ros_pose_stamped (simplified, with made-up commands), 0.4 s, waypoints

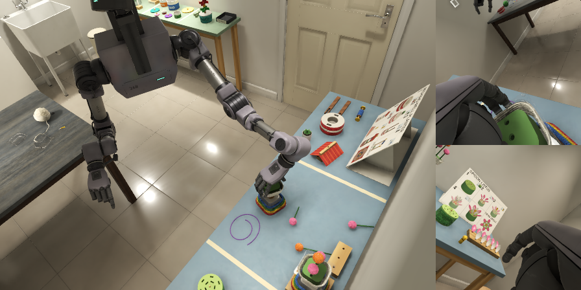R 449 -306 218, 49 -12 -86, 87 12 48, 32, tips 15 14 125, 23 79 126, 5 43 74, -11 40 66, -27 37 59. L 607 310 148, 1 1 -100, 8 100 1, 94, tips 15 14 122, 25 -95 125, 5 -94 125, -15 -97 122, -37 -89 109. Base. Camera 1217 -25 1151, -66 16 -73, 37 92 -13
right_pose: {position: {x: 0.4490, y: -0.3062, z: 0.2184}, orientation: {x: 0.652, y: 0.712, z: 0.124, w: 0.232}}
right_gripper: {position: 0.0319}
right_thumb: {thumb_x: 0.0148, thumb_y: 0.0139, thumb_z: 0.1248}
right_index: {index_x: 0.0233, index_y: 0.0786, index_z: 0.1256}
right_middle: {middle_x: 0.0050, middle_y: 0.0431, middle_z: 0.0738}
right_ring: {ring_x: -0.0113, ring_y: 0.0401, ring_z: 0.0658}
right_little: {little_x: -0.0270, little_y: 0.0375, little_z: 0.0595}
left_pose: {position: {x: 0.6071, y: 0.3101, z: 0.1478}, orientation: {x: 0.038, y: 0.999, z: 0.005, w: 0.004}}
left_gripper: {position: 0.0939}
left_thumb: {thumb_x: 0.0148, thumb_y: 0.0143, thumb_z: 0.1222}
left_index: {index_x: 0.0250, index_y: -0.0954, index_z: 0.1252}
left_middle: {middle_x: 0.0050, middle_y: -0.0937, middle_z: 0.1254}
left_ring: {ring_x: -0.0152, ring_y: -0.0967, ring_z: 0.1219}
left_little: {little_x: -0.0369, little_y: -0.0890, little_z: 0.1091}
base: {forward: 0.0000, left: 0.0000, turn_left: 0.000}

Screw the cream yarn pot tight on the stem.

right_pose: {position: {x: 0.4488, y: -0.3063, z: 0.2188}, orientation: {x: 0.652, y: 0.712, z: 0.124, w: 0.232}}
right_gripper: {position: 0.0314}
right_thumb: {thumb_x: 0.0147, thumb_y: 0.0140, thumb_z: 0.1249}
right_index: {index_x: 0.0232, index_y: 0.0785, index_z: 0.1256}
right_middle: {middle_x: 0.0050, middle_y: 0.0431, middle_z: 0.0739}
right_ring: {ring_x: -0.0114, ring_y: 0.0401, ring_z: 0.0659}
right_little: {little_x: -0.0273, little_y: 0.0375, little_z: 0.0590}
left_pose: {position: {x: 0.6058, y: 0.3101, z: 0.1465}, orientation: {x: 0.035, y: 0.999, z: 0.000, w: 0.001}}
left_gripper: {position: 0.0956}
left_thumb: {thumb_x: 0.0148, thumb_y: 0.0156, thumb_z: 0.1222}
left_index: {index_x: 0.0250, index_y: -0.0966, index_z: 0.1252}
left_middle: {middle_x: 0.0050, middle_y: -0.0947, middle_z: 0.1254}
left_ring: {ring_x: -0.0152, ring_y: -0.0977, ring_z: 0.1219}
left_little: {little_x: -0.0369, little_y: -0.0905, little_z: 0.1086}
